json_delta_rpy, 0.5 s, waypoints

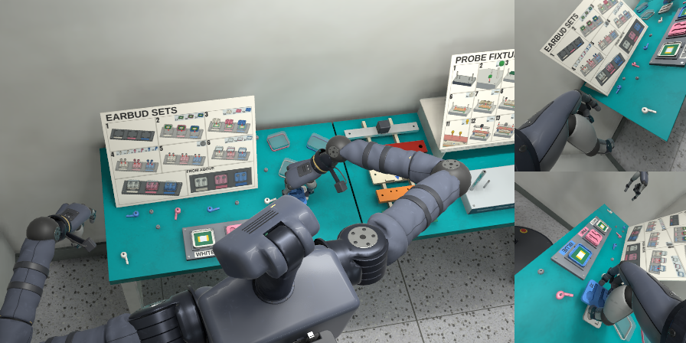R 415 -285 60, -3 -5 -100, 21 98 -6, 27, tips 15 18 124, 15 76 125, 6 44 67, -10 41 59, -22 40 54. L 482 310 128, 0 -1 -100, -74 67 -1, 40, tips 15 -9 124, 15 -85 125, 6 -43 74, -10 -40 66, -21 -39 60. Base. Camera -299 273 1659, 44 -26 -86, -39 -92 7

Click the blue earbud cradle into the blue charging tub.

{"right": {"position": {"x": -22.3, "y": 39.3, "z": -1.0}, "rotation": {"roll": -0.8, "pitch": 0.9, "yaw": 35.2}, "grip": 0.13, "thumb": {"thumb_x": 0.1, "thumb_y": 5.4, "thumb_z": -0.7}, "index": {"index_x": 0.4, "index_y": -5.0, "index_z": -0.5}, "middle": {"middle_x": 0.0, "middle_y": 0.0, "middle_z": -0.1}, "ring": {"ring_x": -0.1, "ring_y": 0.1, "ring_z": -0.3}, "little": {"little_x": 1.2, "little_y": 0.0, "little_z": 0.5}}, "left": {"position": {"x": 0.1, "y": 0.1, "z": -0.2}, "thumb": {"thumb_x": 0.0, "thumb_y": -0.4, "thumb_z": 0.0}, "index": {"index_x": 0.0, "index_y": 0.7, "index_z": 0.0}, "middle": {"middle_x": 0.0, "middle_y": -0.3, "middle_z": -0.2}, "ring": {"ring_x": 0.0, "ring_y": -0.1, "ring_z": -0.2}, "little": {"little_x": -0.2, "little_y": -0.4, "little_z": -0.4}}}
